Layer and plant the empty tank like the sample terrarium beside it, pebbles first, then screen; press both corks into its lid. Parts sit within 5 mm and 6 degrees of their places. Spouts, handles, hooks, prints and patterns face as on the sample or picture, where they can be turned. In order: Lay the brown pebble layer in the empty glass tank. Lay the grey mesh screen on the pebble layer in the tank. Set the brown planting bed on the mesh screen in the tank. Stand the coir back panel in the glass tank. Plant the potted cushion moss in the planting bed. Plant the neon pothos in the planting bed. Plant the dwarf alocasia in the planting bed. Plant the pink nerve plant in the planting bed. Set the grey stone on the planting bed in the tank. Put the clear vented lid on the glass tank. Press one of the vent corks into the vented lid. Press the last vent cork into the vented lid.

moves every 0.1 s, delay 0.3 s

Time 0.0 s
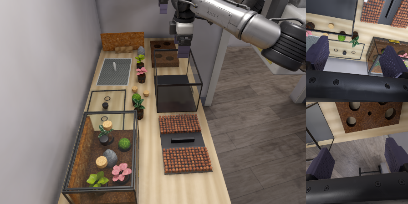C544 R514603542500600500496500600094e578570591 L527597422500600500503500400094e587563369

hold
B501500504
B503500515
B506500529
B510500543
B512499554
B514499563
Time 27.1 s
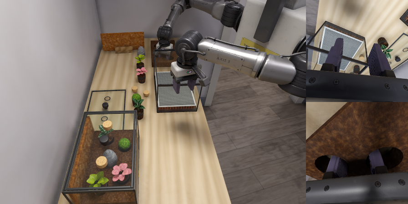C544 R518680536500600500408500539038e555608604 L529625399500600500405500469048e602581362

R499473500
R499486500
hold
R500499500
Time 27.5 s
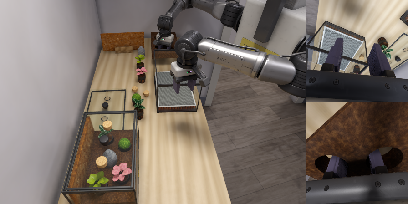C544 R518664536500600500408500539038e559609606 L529625399500600500405500469048e602581362

hold
R500497500501499500500
R500485500501498500500
R500471499501496500500
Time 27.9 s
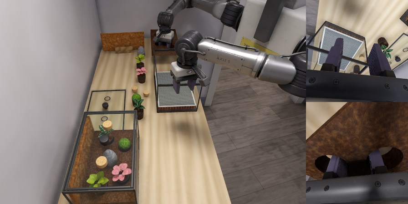C544 R518661536500600500408500539038e560608607 L530625399500600500405500469048e602581362

R500460497501491500500
R501457494501485500500
R501463493501482500500
R501471493500481500500
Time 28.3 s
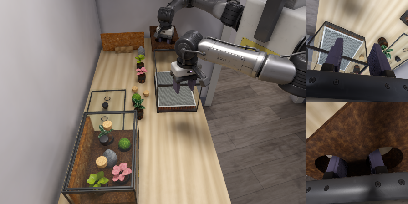C544 R519649535500600500405500532038e559608606 L530625399500600500405500469048e602581362

R501477492500482500500
R501480492501482500500
R501482491501481500500
R502483490500481500500
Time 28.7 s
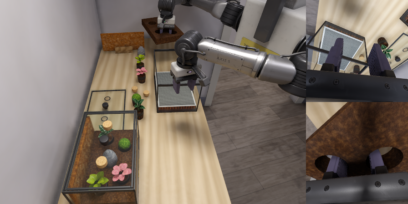C544 R519636532500600500400500504038e555605604 L529625399500600500405500469048e602581362

R503485490500482500500
R502487490501482500500
R502489489501481500500
R502489488500481501500
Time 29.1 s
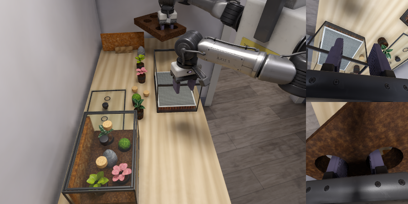C544 R520629528500600500402500478038e552603602 L529625399500600500405500469048e602581362

R503491487500482501500
R503492487501482500500
R502494487501482500500
R502495486500482501500
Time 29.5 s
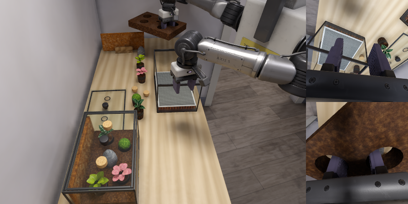C544 R521624523500600500413500451038e547600598 L529625399500600500405500469048e602581362

R503496486500482501500e492491492
R503496486500482501500e492490492
R503497486500481501500
R503498486500481500500
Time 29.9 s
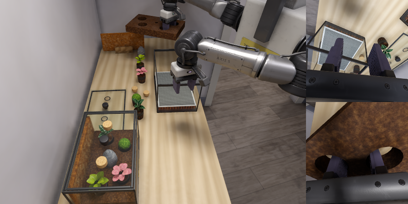C544 R523622516500600501433501426038e542596593 L529625399500600500405500469048e602581362

R503499485500482500500
R503500485500482501500
R503501485500482501500
R503502486500482501500
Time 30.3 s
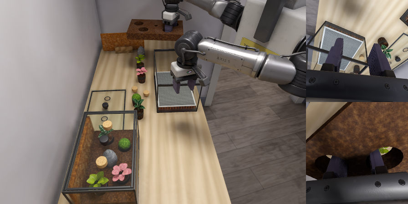C544 R524621511500600500454500411038e539593590 L529625399500600500405500469048e602581362

R503502486500482500500
R503503485500481500500
R502503485500481501500e492493489
R502503486500482501500
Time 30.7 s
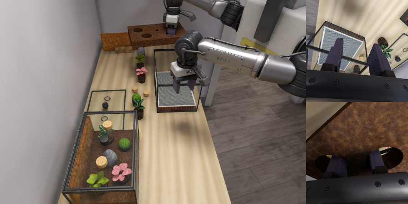C544 R526623503500600501484501401038e533591583 L529625399500600500405500469048e602581362

R503504486499482501500
R503505486499482500500
R503504487500482500500
R502505487500482501500
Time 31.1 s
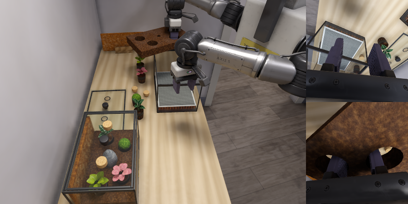C544 R527624498500600501510501400038e530589579 L529625399500600500405500469048e602581362

R502505487499481501500
R503505488499481500500
R503505489500482500500e494498490
R502504489500482501500e495496492
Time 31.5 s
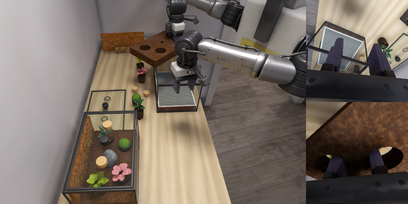C544 R528627492500600501538501407038e527588574 L529625399500600500405500469048e602581362

R501504490499482501500e496498491
R501505491499482500500e496501492
R502504491499481500500e496500492
R502504491499481500500
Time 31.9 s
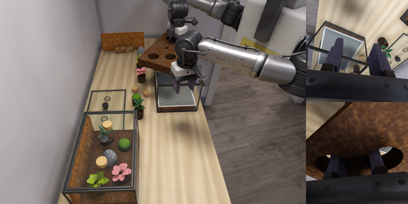C544 R529629487500600501563501422038e524588568 L529625399500600500405500469048e602581362

R502504492499482500500
R501504492499483501500
R501504493499486501500
R501503495499490500500
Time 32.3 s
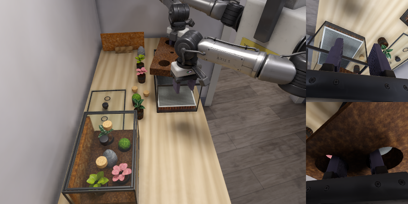C544 R530632483500600501583500444038e522588565 L529625399500600500405500469048e602581362

R501501497499494500500
hold
hold
hold
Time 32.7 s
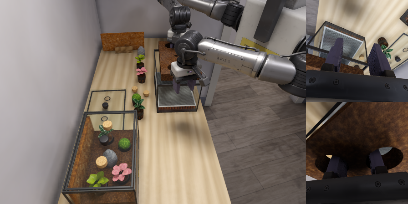C544 R531633480500600500592500461038e521589562 L529625399500600500405500469048e602581362

R499506499
R498514499499499500500
R499523500
R499530500
R500537500e498515498
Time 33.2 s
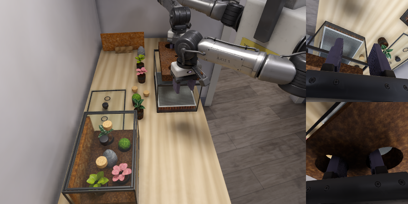C544 R531636480500600500592500462038e520591561 L529625399500600500405500469048e602581362

R500541500e498514498
R500536500
R500530500
R500530500
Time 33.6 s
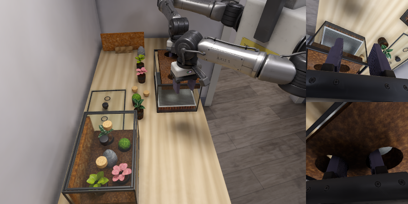C544 R530648480500600500593500462038e519595561 L529625399500600500405500469048e602581362

R500533500
R501527500
R501517500
R500508500
